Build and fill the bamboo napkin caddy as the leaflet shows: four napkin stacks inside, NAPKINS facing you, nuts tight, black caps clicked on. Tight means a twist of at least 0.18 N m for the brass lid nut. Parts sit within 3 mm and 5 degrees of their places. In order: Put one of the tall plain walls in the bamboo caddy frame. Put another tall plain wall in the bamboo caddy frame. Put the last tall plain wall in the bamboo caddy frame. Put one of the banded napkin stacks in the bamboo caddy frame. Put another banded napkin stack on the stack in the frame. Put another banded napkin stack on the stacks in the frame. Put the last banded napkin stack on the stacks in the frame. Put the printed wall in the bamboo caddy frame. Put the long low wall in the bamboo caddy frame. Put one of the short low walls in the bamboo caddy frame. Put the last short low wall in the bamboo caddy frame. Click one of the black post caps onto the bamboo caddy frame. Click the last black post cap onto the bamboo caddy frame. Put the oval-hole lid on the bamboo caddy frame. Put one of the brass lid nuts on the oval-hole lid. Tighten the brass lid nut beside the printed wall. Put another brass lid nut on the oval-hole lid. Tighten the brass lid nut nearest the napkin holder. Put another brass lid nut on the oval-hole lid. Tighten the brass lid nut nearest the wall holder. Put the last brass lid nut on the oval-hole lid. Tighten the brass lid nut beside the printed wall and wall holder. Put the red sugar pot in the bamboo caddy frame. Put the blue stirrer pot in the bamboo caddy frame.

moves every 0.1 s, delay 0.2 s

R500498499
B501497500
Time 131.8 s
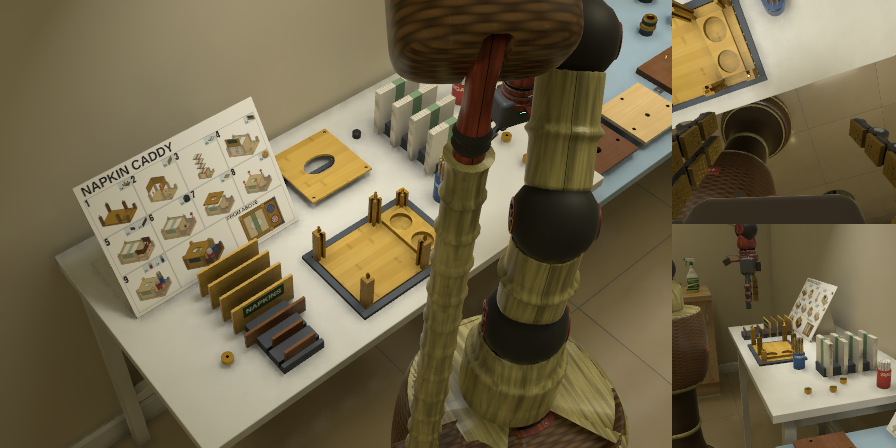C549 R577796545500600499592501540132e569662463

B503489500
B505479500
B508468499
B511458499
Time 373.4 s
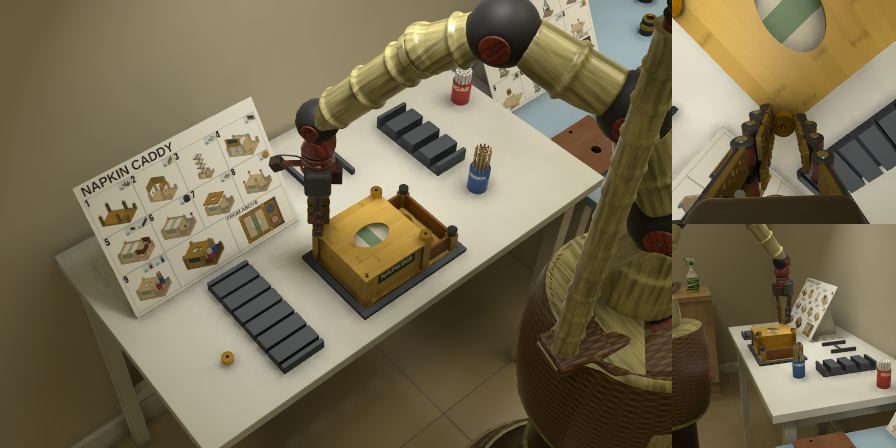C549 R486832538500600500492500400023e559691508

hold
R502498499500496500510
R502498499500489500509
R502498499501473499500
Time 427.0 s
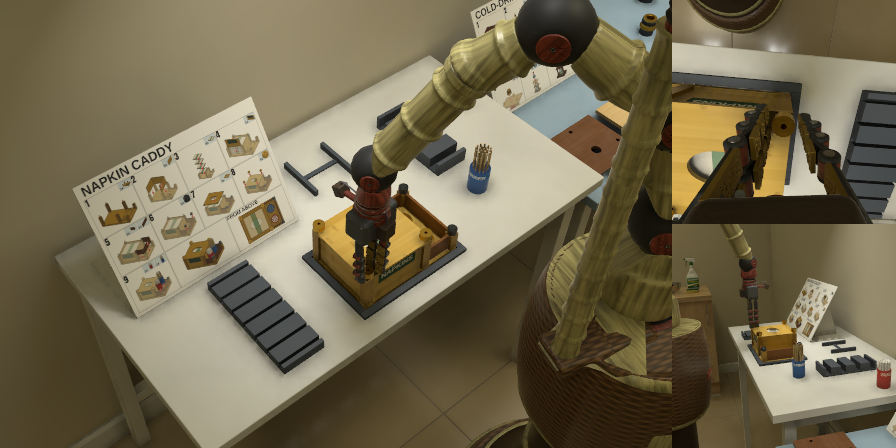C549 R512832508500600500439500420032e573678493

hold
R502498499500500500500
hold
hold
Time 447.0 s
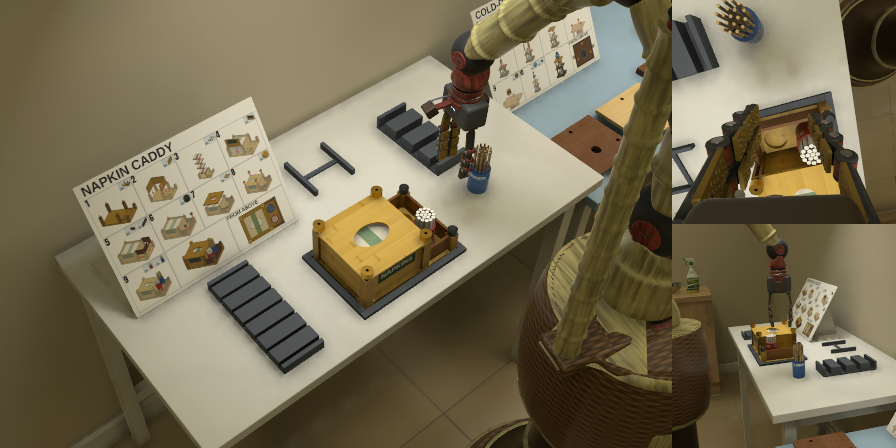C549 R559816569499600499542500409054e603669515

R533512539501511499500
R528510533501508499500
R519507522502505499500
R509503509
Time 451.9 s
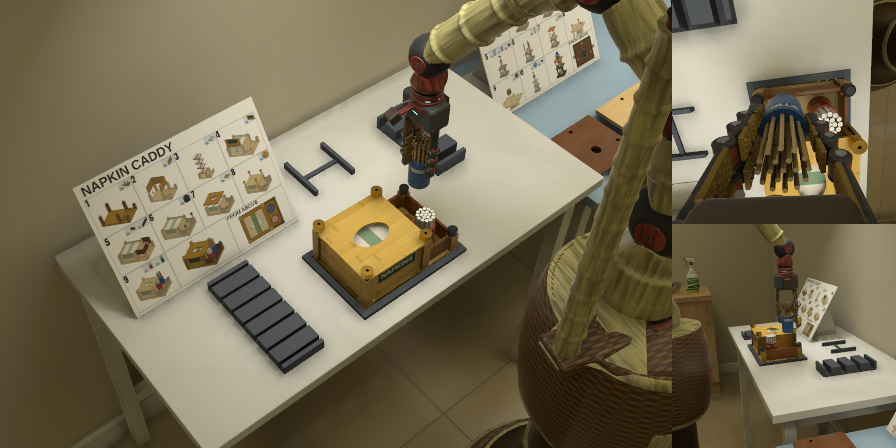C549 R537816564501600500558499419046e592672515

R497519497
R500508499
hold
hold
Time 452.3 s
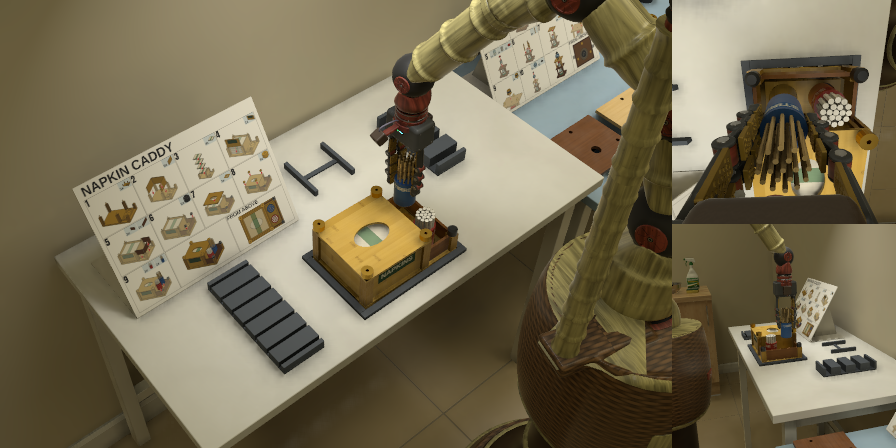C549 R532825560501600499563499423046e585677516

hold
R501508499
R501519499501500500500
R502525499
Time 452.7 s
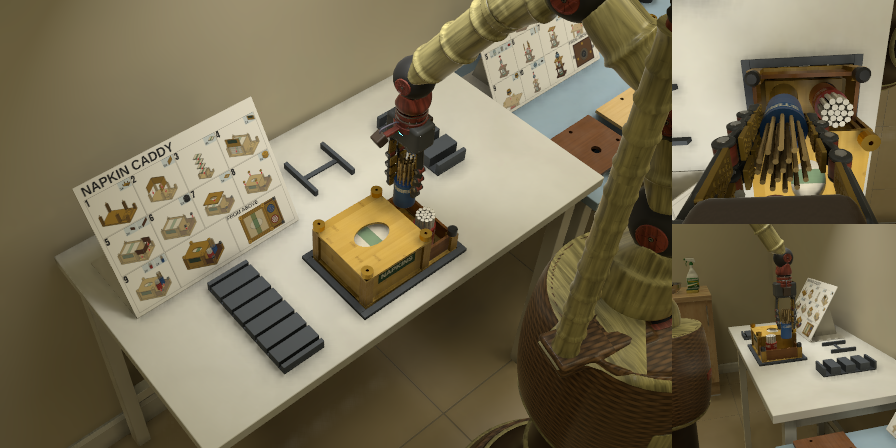C549 R532825560501600500563499423046e585677516

R502525499501500501500
R502522499
R502517499501500501500
R502512499
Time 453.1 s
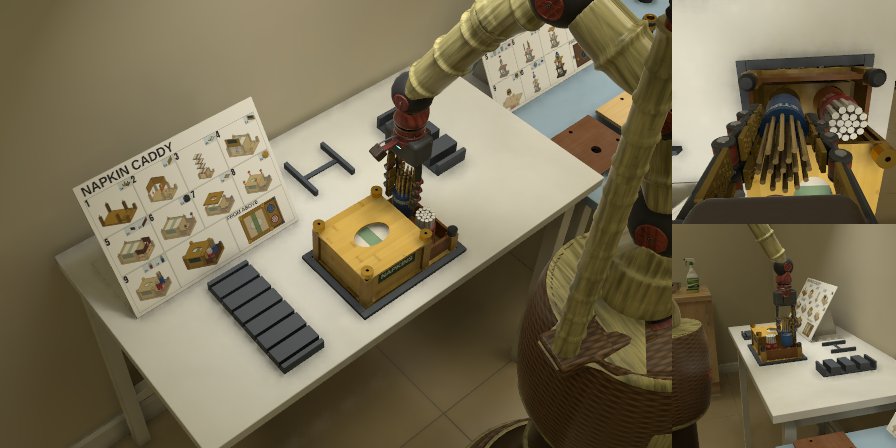C549 R532835560501600500563500423046e581682520

R501510499
R501509500
R501507500
R501504499
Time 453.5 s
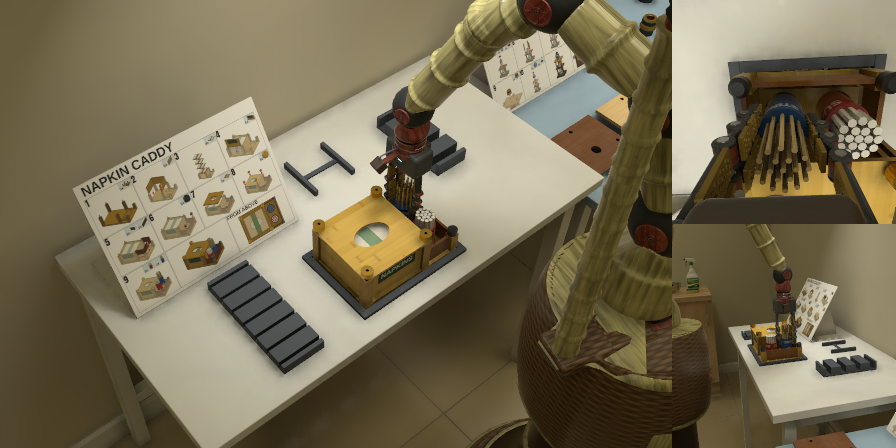C549 R532842560500600501563501422046e578686522

hold
hold
R502500499500500501510
R502500499500500501508
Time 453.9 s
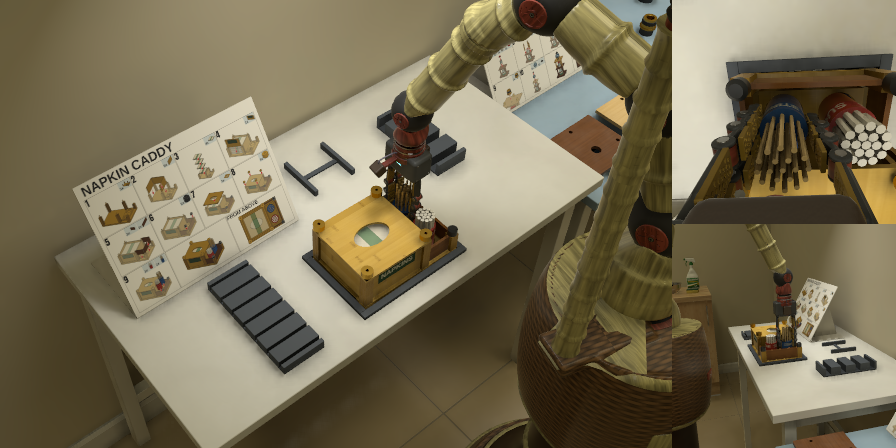C549 R532845560500600501563501423047e577688523

hold
hold
hold
hold
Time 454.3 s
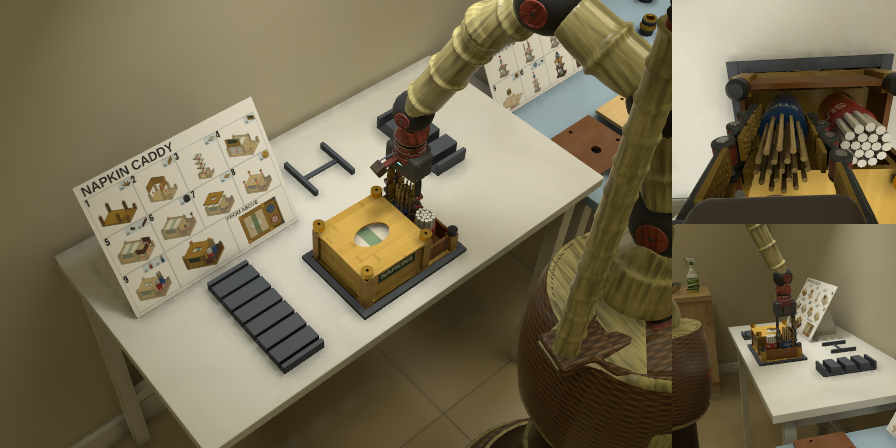C549 R532845560500600501563501423049e577688523

R501490499
R501476499
R501460500
R502450499
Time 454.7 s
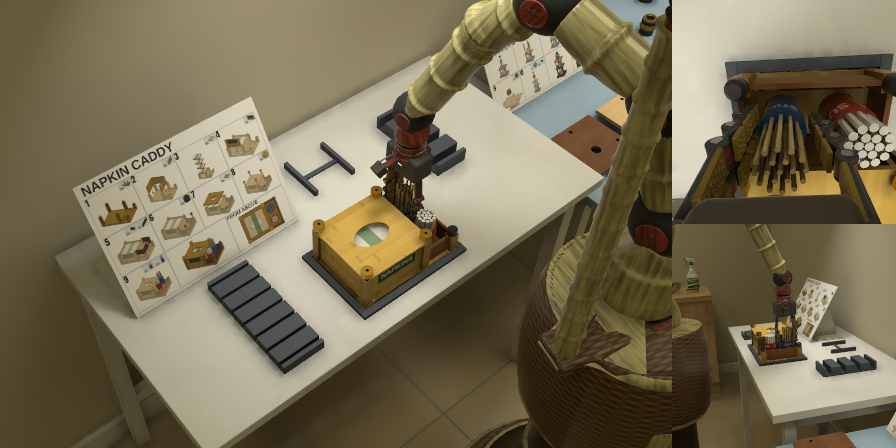C549 R532844560499600501563501423055e577687523

R502446499
R503445499
R509447499
R520452497
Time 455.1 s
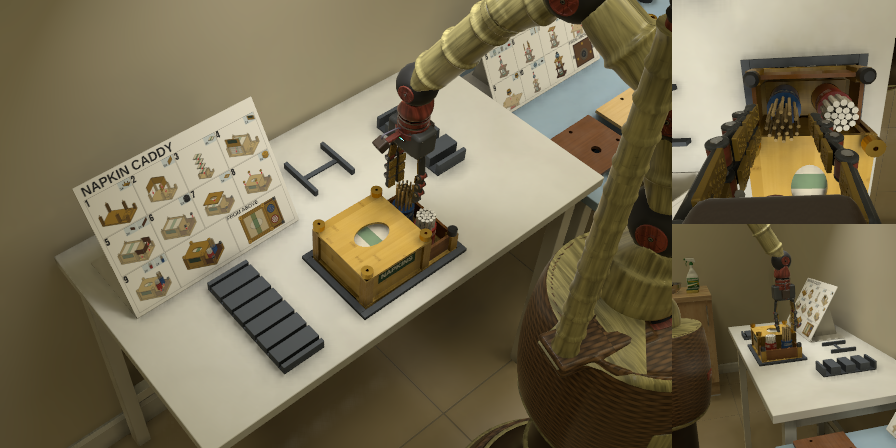C549 R532825560499600501563502423055e586676515

R533461494
R543471491
R543481491
R535488493
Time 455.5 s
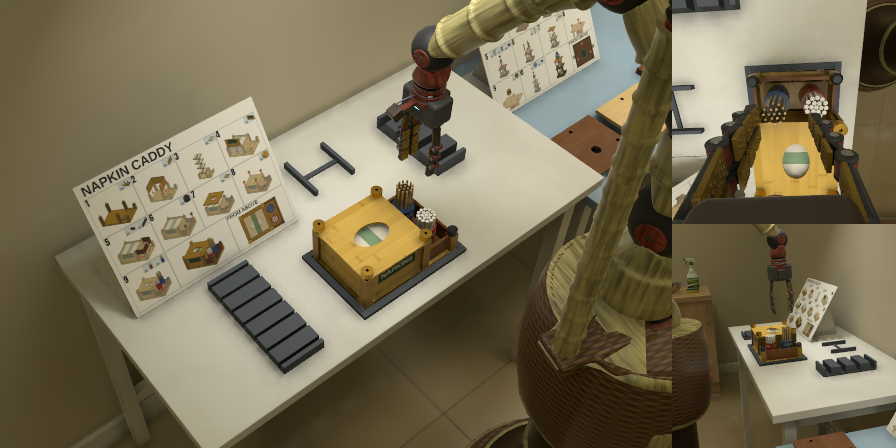C549 R540805559499600501563502423055e600666506

R522493496
R510497498500500498500
hold
hold
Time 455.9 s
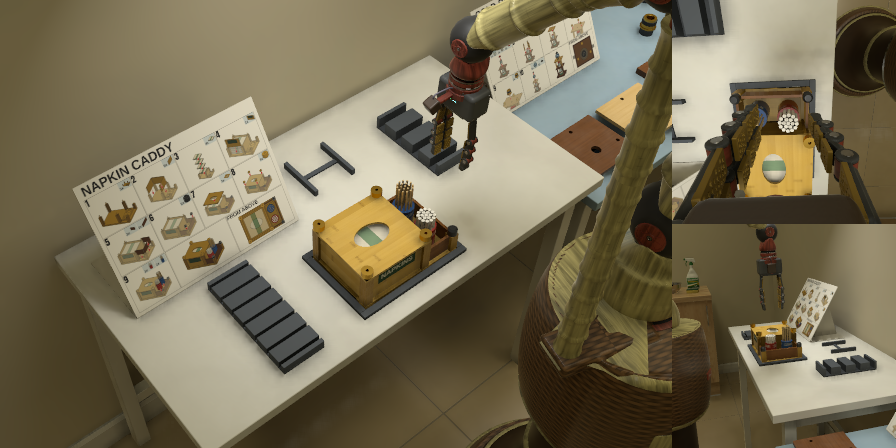C549 R554799556498600501563502423055e611661499

hold
hold
hold
R502498499
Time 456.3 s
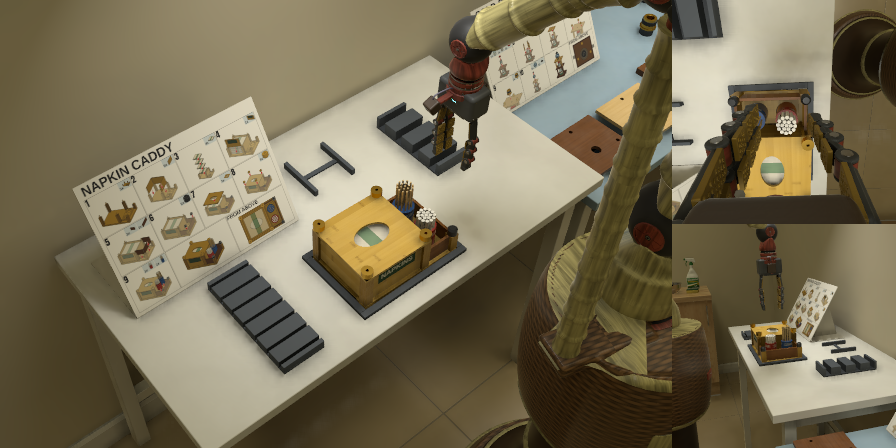C549 R554800556500600501563501423055e611661499

R502498499
hold
R502498500
hold
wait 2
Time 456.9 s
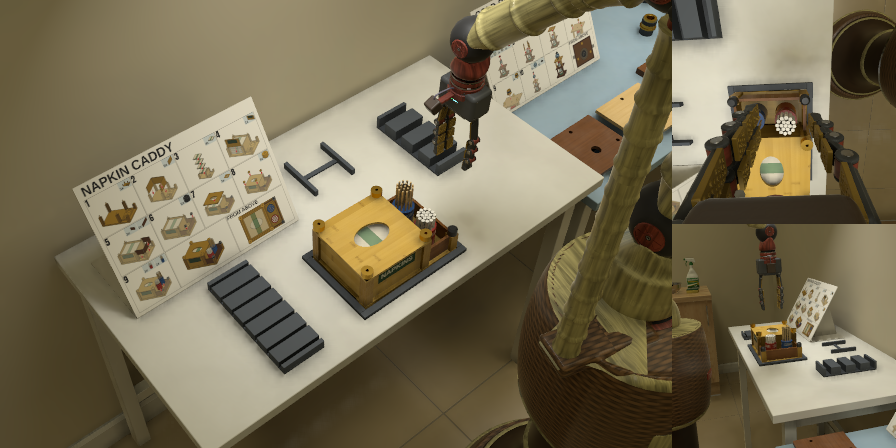C549 R555799556500600501563501423055e611661499

hold
hold
hold
hold
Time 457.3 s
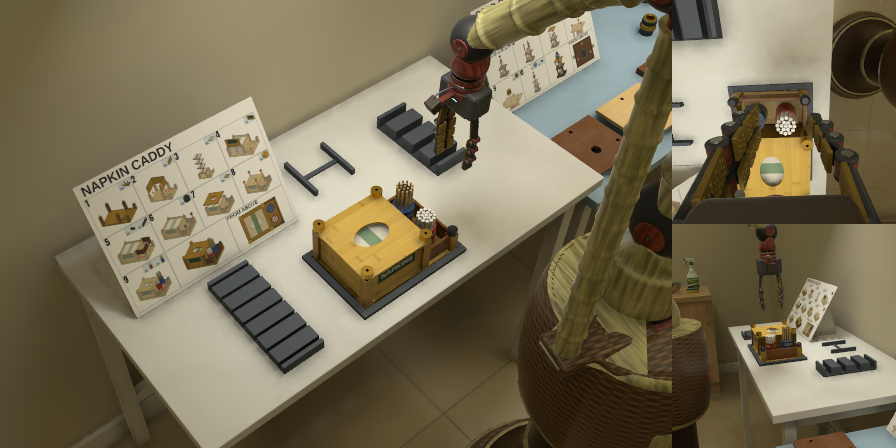C549 R555799556500600501563501423055e611661499

hold
hold
hold
hold
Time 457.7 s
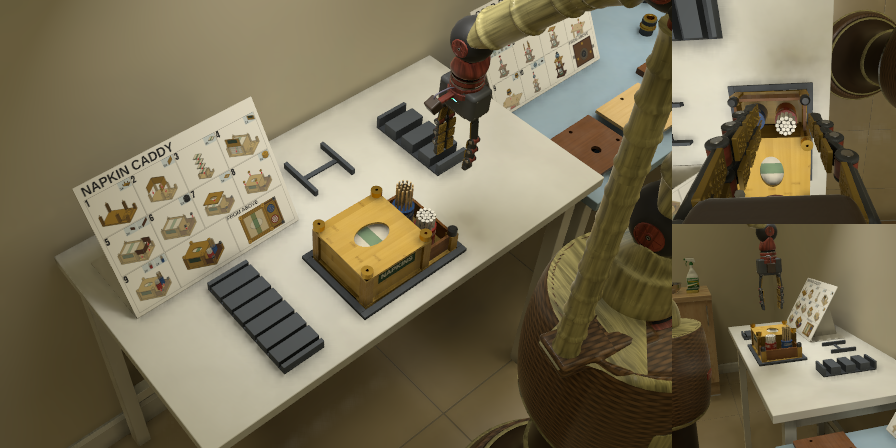C549 R555799556500600501563501423055e611661499

done
